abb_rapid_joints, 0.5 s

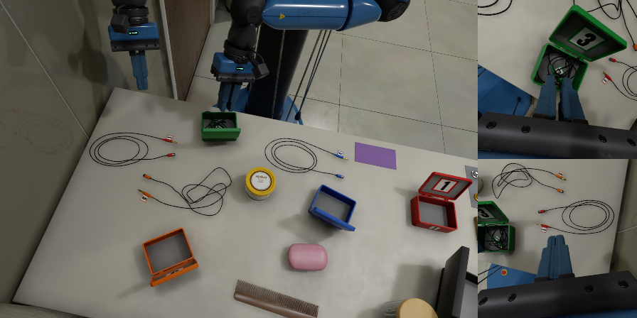R joints 15 -19 124 23 -79 134, 415 -218 145, 50 26 -83, 51 -86 3, 0. L joints -57 -8 105 -21 -82 -84, 345 -42 74, 43 -1 -90, 57 -78 28, 11. Torso joints 775. Base. Camera 805 103 714, -46 -9 -89, -34 94 8
T_ROB_R: MoveAbsJ [15.3,-19.2,123.9,23.1,-79.3,134.1], vmax, fine, tool0;
T_ROB_R: g_MoveTo 0.0;
T_ROB_L: MoveAbsJ [-56.7,-7.8,104.5,-21.3,-82.1,-84.0], vmax, fine, tool0;
T_ROB_L: g_MoveTo 11.0;
Set_torso [775.3];
Set_base [0.0,0.0,0.0];

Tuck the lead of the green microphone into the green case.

T_ROB_R: g_MoveTo 4.7;
T_ROB_L: MoveAbsJ [-49.8,-5.6,106.8,-13.3,-86.0,-108.4], vmax, fine, tool0;
T_ROB_L: g_MoveTo 15.0;
Set_base [-0.1,0.1,0.0];
